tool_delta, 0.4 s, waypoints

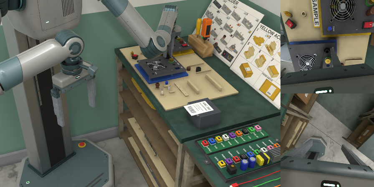R -207 727 940, 0 100 0, -64 0 -77, 128. L 169 955 1789, 0 100 0, 89 0 46, 28. Base. Camera 1027, 1 57 82, 100 -1 0

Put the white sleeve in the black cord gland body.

R500500500 L500500489500500500500
